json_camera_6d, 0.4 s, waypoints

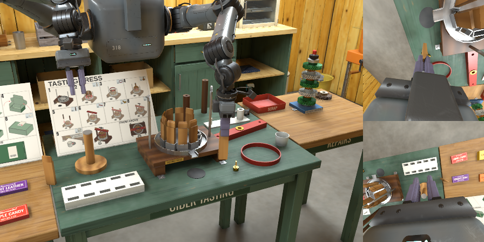R -315 -92 1116, 13 99 11, -92 16 -37, 21. L 149 37 1265, 0 91 42, -1 -42 91, 6. Base. Camera 1518, 1 -91 -42
{"right": {"position": [-0.315, -0.092, 1.116], "rotation": [0.380, 0.049, -0.924, -0.916, 0.160, -0.368], "gripper": 0.021}, "left": {"position": [0.149, 0.037, 1.265], "rotation": [-1.000, 0.000, -0.007, -0.006, -0.417, 0.909], "gripper": 0.006}, "base": [0.000, 0.000, 0.000]}

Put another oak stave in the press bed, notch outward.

{"right": {"position": [-0.315, -0.093, 1.116], "rotation": [0.380, 0.049, -0.924, -0.916, 0.159, -0.368], "gripper": 0.021}, "left": {"position": [0.155, -0.016, 1.302], "rotation": [-0.774, -0.270, 0.573, 0.633, -0.325, 0.702], "gripper": 0.000}, "base": [0.000, 0.000, 0.000]}
